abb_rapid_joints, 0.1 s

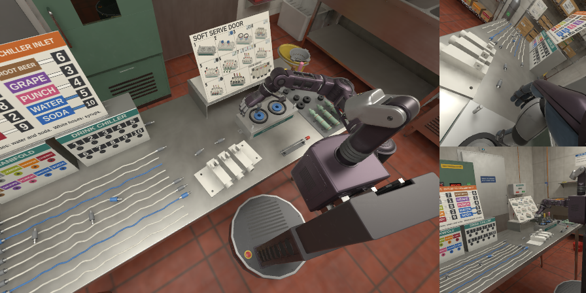R joints 81 22 -78 97 93 -63 -20, 453 87 950, 3 1 -100, -3 100 1, 54, tips 12 8 104, 17 75 105, 4 73 105, -10 73 103, -23 73 92. Torso joints 618. Base. Camera -108 435 1703, 48 -18 -86, -29 -96 4
MoveAbsJ [81.3,21.7,-78.4,97.2,93.5,-63.3,-20.0], vmax, fine, tool0;
g_MoveTo 53.8;
Set_thumb [12.5,7.6,104.5];
Set_index [17.3,74.6,105.4];
Set_middle [3.7,73.4,105.4];
Set_ring [-10.4,73.2,102.5];
Set_little [-23.3,72.7,91.5];
Set_torso [618.1];
Set_base [0.0,0.0,0.0];

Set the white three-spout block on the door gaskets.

MoveAbsJ [81.1,17.0,-79.5,101.2,91.4,-63.0,-15.1], vmax, fine, tool0;
g_MoveTo 48.3;
Set_thumb [12.5,9.7,104.5];
Set_index [17.3,70.6,105.4];
Set_middle [3.7,69.4,105.4];
Set_ring [-10.4,69.2,102.5];
Set_little [-23.5,71.5,91.4];
Set_base [0.0,-0.2,0.0];
